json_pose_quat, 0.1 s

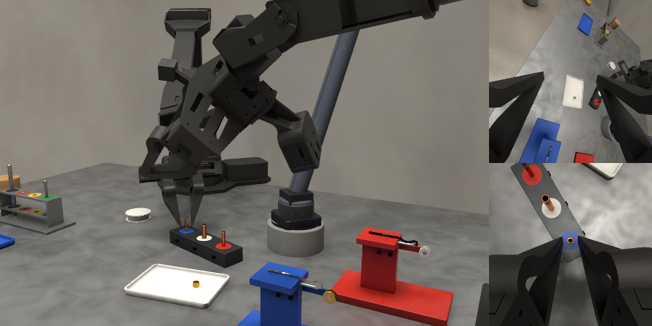R 178 -85 42, 2 44 -90, 100 -5 0, 19. L 261 209 227, 45 -63 -63, -50 -76 41, 66. Camera 340 694 321, -33 -92 -21, -94 33 -1
{"right": {"position": [0.178, -0.085, 0.042], "rotation": [0.154, -0.707, -0.671, -0.163], "gripper": 0.019}, "left": {"position": [0.261, 0.209, 0.227], "rotation": [0.295, 0.885, -0.180, 0.312], "gripper": 0.066}}

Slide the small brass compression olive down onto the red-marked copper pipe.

{"right": {"position": [0.178, -0.085, 0.039], "rotation": [0.155, -0.708, -0.670, -0.162], "gripper": 0.013}}
